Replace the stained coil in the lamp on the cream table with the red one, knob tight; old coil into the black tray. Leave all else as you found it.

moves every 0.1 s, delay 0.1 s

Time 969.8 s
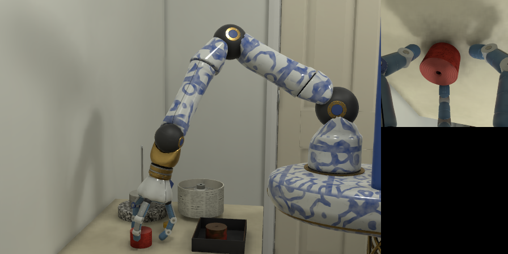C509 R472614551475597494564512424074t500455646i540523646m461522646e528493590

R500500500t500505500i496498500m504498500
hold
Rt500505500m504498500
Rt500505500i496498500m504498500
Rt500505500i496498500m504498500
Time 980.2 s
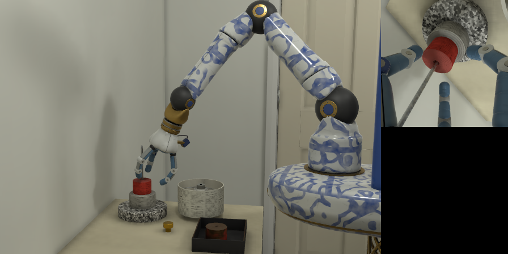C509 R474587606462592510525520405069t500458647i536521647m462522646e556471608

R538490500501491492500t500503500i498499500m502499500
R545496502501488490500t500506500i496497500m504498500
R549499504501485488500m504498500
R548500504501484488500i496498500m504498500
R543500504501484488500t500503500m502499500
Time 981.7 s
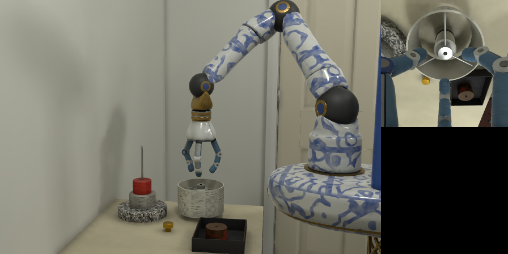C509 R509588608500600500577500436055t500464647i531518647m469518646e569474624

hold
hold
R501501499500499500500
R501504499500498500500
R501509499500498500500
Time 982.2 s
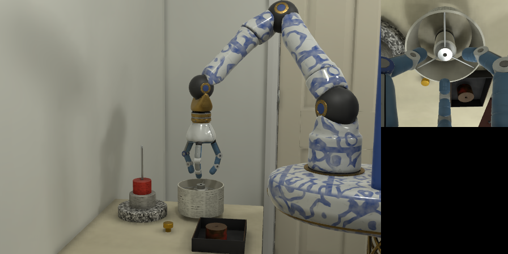C509 R509588608500600500577500437055t500464647i531518647m469518646e569474624

R500514499
R501519500e491510508
R500521500
R500520500
R500517500
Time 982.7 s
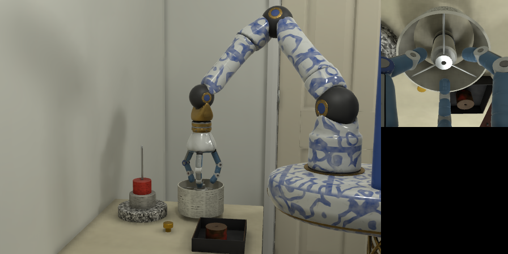C509 R509597608501600500578499438055t500464647i531518647m469518646e564479627

R501511500
R501505500
R500502500
hold
hold
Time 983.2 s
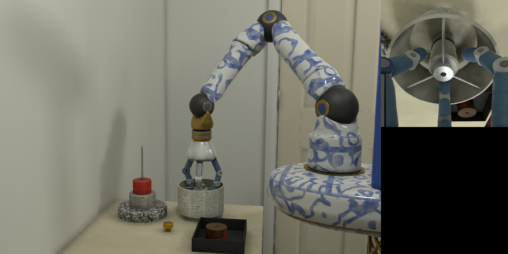C509 R510601607500600500578500438055t500464647i531518647m469518646e562480627

Rt500503500i498499500m502499500
Rt500505500i496498500m504497500
Rt500505500
Rt500505500i496498500m504497500
Rt500505500i496498500m504498500
Rt500505500i496498500m504498500
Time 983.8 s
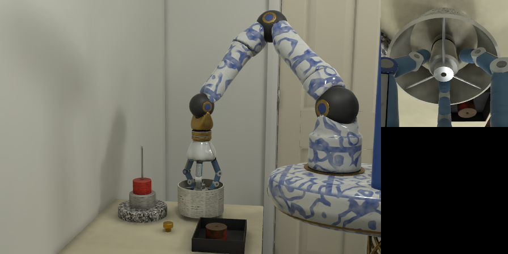C509 R509601607500600500578500438045t500471647i527516646m473515647e562480627

Rt500500499i496497500m499500500
Rt500499500i496497500m499500500
Rt500502499i499499499m502498499
Rt500512497i491495496m513493495
Rt500519493i480489490m523487490
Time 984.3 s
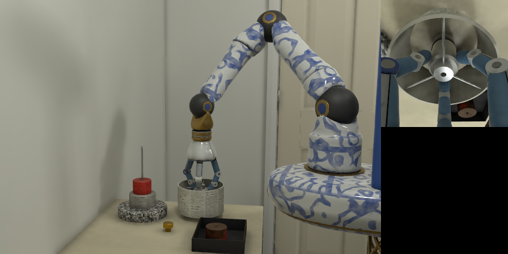C509 R509601608500600500578500438040t500472647i523513646m474515646e562480627

Rt500523490i474485485m528484485
hold
hold
R500496500
R500490500
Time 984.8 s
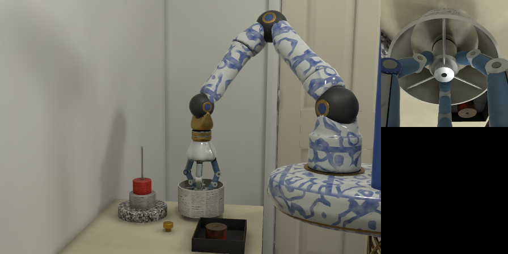C509 R509601607500600500578500438037t500474646i522513646m476515646e562480627

R500477500
R500465500
R500454500
R500448500
R497446501499499500500
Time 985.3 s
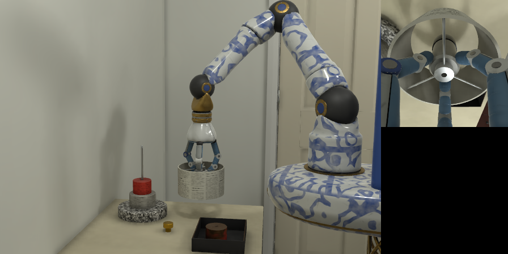C509 R510582607500600500578500438037t500474646i522513646m476515646e573471622

R493446501
R485450501
R477453501500499499500
R469456501
R465459501500499500500
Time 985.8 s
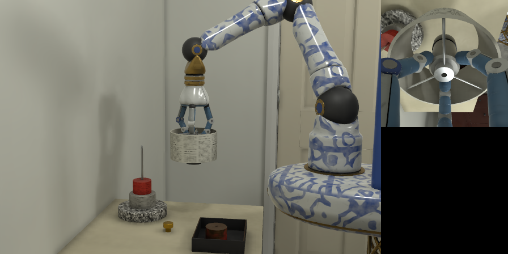C509 R500556608500600500579500439037t500474646i522513646m476515646e576466617

R462463501
R458466502500499500500
R454475501i474487486m526483486
R452483501
R454492501
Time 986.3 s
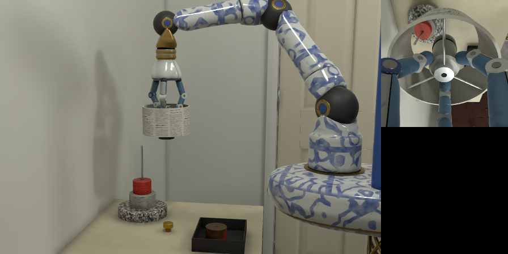C509 R478540608500600499580499441037t500474646i522513646m475515646e558475617

R460499501
R471504501501500500500
R483507501
R493508500e494508502
R498508500
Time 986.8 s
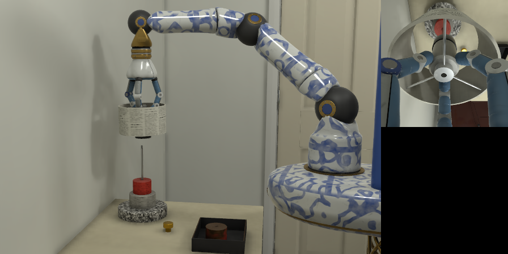C509 R465542608501600500580499441037t500474646i521513646m475515646e545484615

R500505500
hold
hold
hold
R500501501i476486486m528484485
R499502501
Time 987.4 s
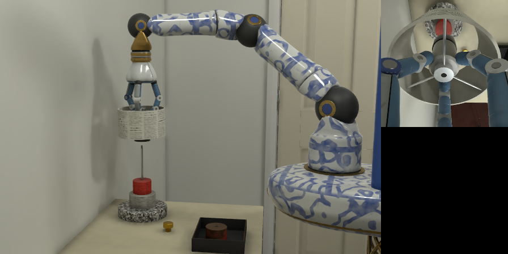C509 R465543608500600500580500441037t500474646i521513646m475515646e545484615

R499504500
R500506499
R500508500
R500508500
R500508500
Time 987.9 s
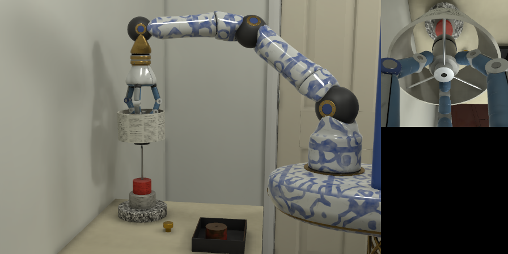C509 R464547608500600500580500441037t500474646i522513646m475515646e545485616

R501508500
R501506500
R500503500
hold
hold
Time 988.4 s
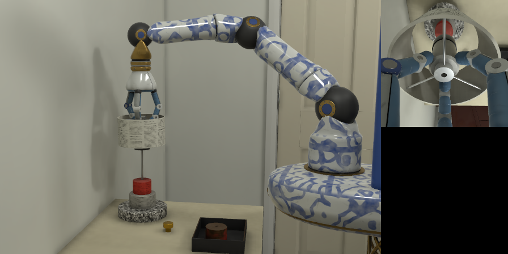C509 R464550608500600500580500441037t500474646i522513646m475515646e545486617

hold
R501501500
R501504500
R500510500
R500516500
R500522500
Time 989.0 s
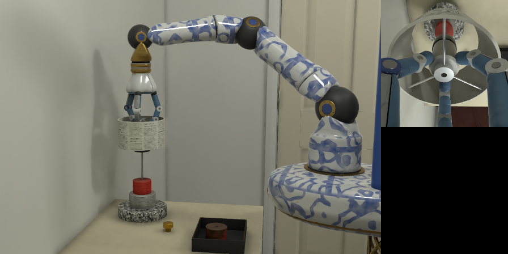C509 R464553608500600500580500441037t500474646i522513646m475515646e545487618

R501524500
R501525500t500522490i475487487
R501525500
R500525500
R500523500
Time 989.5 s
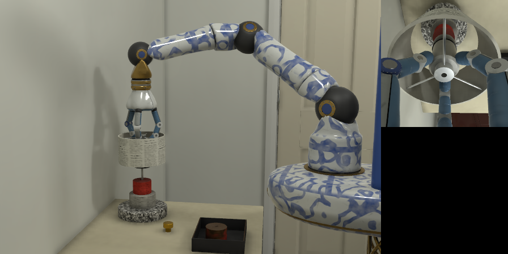C509 R465566608500600500580500440037t500474646i522513646m475515646e543490620

R500518500
R501512500
R501506500
R500503500t500517493i481490491m521488490
R500501500t500506498i493496498m508496498
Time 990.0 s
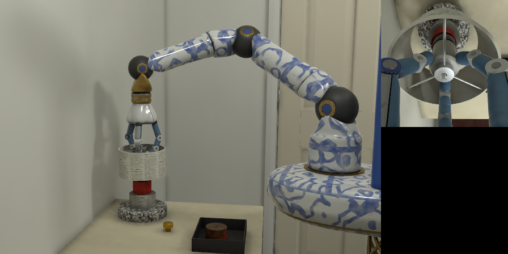C509 R465574608500600500580500440037t500474646i522513646m475515646e542492621

Rt500499500i501500500m499500500
Rt500499500i501500500m499500500
Rt500498500i501501500m499500500
Rt500498500i501501500m498501500
Rt500495500i504503500m496502500
Ri505503500
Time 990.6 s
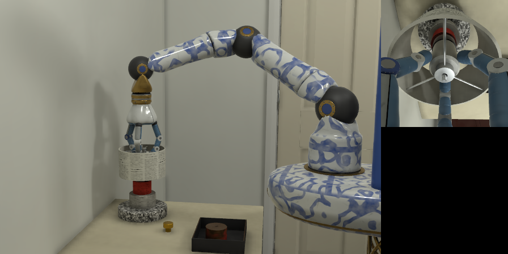C509 R465574608500600500580500440044t500471647i525515646m473517647e542492621

Ri504502500m498500500
Rm501499500
Rt500499500m501499500
Rm501499500
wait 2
R500496500
R500491500
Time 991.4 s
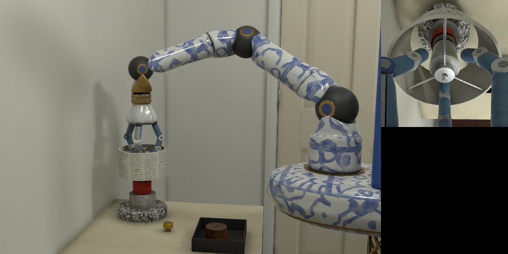C509 R465574608500600500580500440051t500466647i529517647m471517647e542492620

R500479500
R501469500e505492498
R502466498
R503470494500501500500
R509480484500502500500
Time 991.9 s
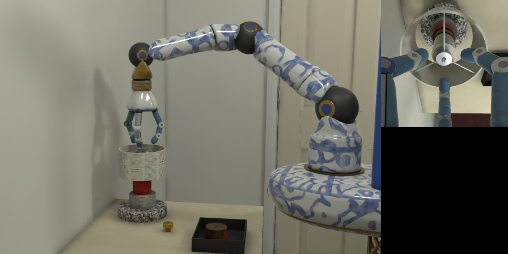C509 R465561608500600500580500440051t500466647i529517647m471517647e545487619

R515490473500503500500t500503500i498498500m502498500
R521498464500504500500t500503499i496497499m504498499
R525504457499504500500t500510497i488493496m513493496
R527514455499504499500t500501500i499499500m502499500
R526524457499504499500t500507498i491495497m509495497
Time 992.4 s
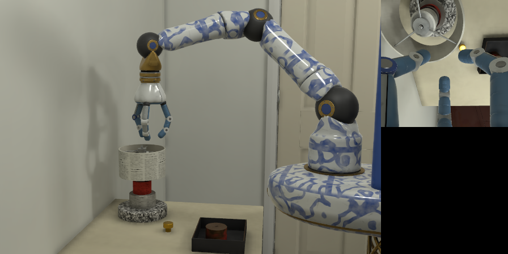C509 R475559591499600500576501435036t500473645i522513645m479513645e551478613

R522535462499503500500t500497502i504502502m495503502
R519542468499503500500
R514547476
R508551485500502500500i503502501e480517500
R505554492500501500500
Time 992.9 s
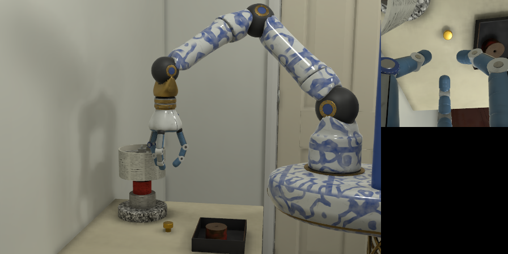C509 R485580574500600500573500431042t500471647i525514646m475515646e546480610

R502553497
R501546500
R501537500
R500523500
R500512501
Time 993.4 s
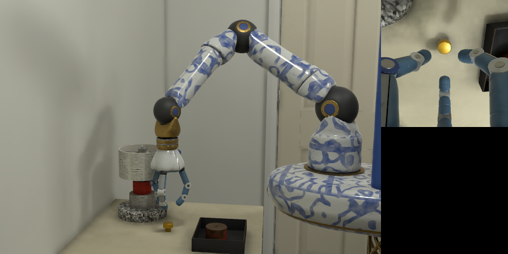C509 R486604573501600500572499431044t500470647i526515647m474515647e536490610

hold
hold
hold
R501501501
R501503502
